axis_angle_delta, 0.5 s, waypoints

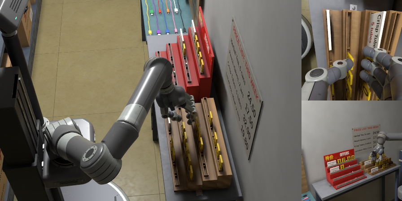R 515 32 119, 31 0 -95, 95 -4 31, 16, tips 0 -9 174, 30 31 178, 0 31 178, -30 31 178. Camera 291 -1091 1448, 7 68 -73, 99 -12 -2

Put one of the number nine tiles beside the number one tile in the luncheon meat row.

position: -0.2 -1.6 -3.5; rotation: -0.63 -0.67 0.39 0.5; gripper: 1.7; thumb: 0.0 0.0 0.0; index: 0.0 0.0 0.0; middle: 0.0 0.0 0.0; ring: 0.0 0.1 0.0
